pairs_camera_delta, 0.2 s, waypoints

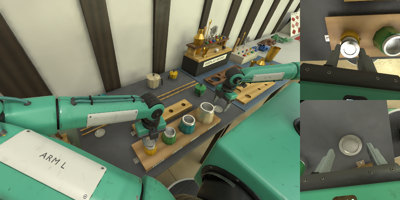R 432 30 829, -1 74 67, 34 63 -69, 76. L 1 174 577, 0 74 67, 94 -23 26, 43. Base. Camera 619, 0 -74 -68

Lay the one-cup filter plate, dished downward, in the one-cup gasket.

R: position x=-1 y=+3 z=+3 rotation rx=+0.1 ry=+0.0 rz=+0.1 | L: rotation rx=+0.1 ry=+0.2 rz=+0.4 grip=-6 | base forward=+0 left=-1 turn_left=+0.0
